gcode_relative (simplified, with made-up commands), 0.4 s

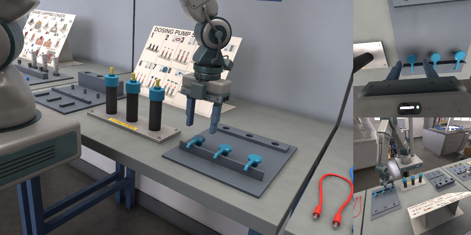R 399 -298 68, 0 0 -100, -1 -100 0, 57. Base. Camera -199 -610 339, 78 51 -36, 57 -82 8

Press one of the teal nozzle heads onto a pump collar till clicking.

G91 G1 X-0.1 Y1.7 Z-22.8 A0.0 B0.0 C-0.5 S50.9
